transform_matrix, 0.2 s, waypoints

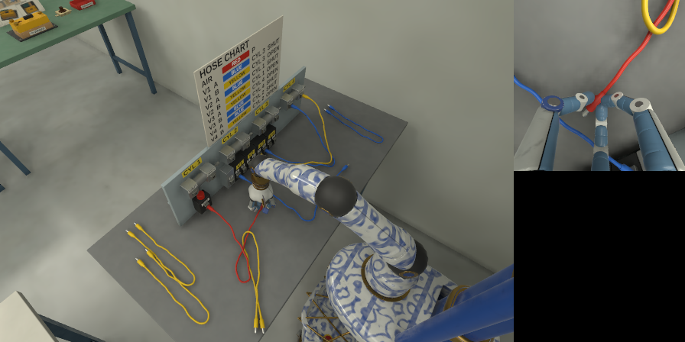R 556 36 35, 0 1 -100, 95 31 0, 7, tips 0 -17 145, 8 6 142, -4 6 141. Base. Camera 191 523 1042, 38 -48 -79, -79 -62 0
matrix: -0.310 0.951 -0.002 0.556 0.951 0.310 0.005 0.036 0.006 -0.001 -1.000 0.035; gripper: 0.007; thumb: 0.000 -0.017 0.145; index: 0.008 0.006 0.142; middle: -0.004 0.006 0.141
base: 0.000 0.000 0.000

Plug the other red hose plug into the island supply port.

matrix: -0.309 0.951 -0.003 0.557 0.951 0.309 0.005 0.035 0.006 -0.001 -1.000 0.048; gripper: 0.000; thumb: 0.000 -0.005 0.139; index: -0.002 -0.001 0.136; middle: 0.004 -0.002 0.135
